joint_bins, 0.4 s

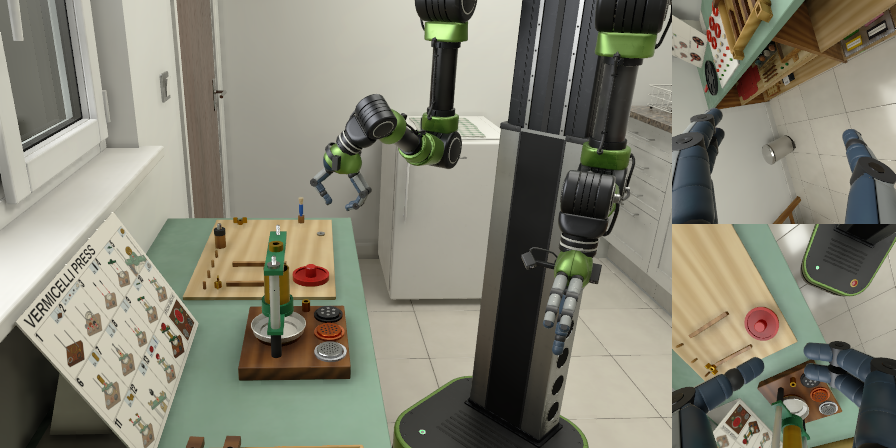R joints -12 -9 128 -42 -102 -119, 412 -231 207, 3 -4 -100, -43 90 -5, 38, tips 0 -28 129, 12 27 131, -12 27 130. L joints 20 -10 120 0 -104 0, 473 364 168, 67 24 -70, -66 -24 -71, 126, tips 0 75 145, 12 -74 147, -12 -74 147. Torso joints 728. Base. Camera 1292 731 683, -62 -69 -37, -74 67 1

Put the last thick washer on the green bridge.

161 111 121 123 128 163 77 128 128 128 128 128 128 128 128 128 128 128 128 128 128 128 255 128 128 128 128 128 128 128 128 128 128 128 128 128
